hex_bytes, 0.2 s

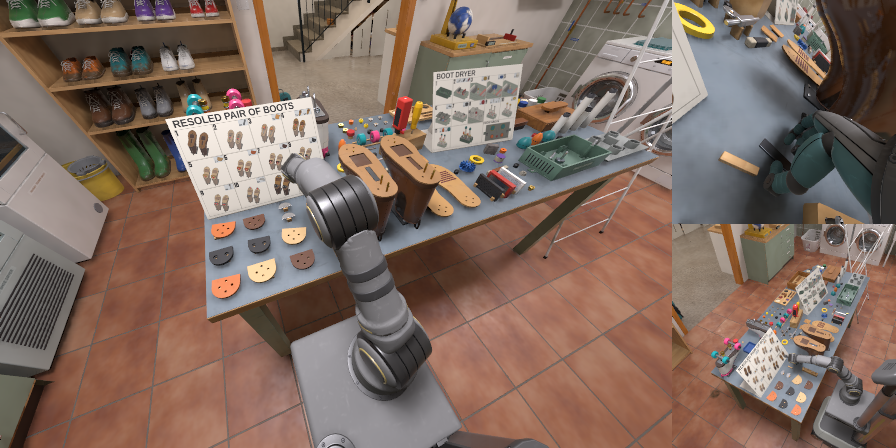R -5 545 525, -2 100 5, 99 1 14, 17, tips 14 19 91, 14 59 91, 5 37 62. Base. Head -22 50. Camera 552, 0 77 64, 100 0 0

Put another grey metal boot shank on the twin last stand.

7F980C83D7FA81C81AC9F800800800800800800800800800800800800800800
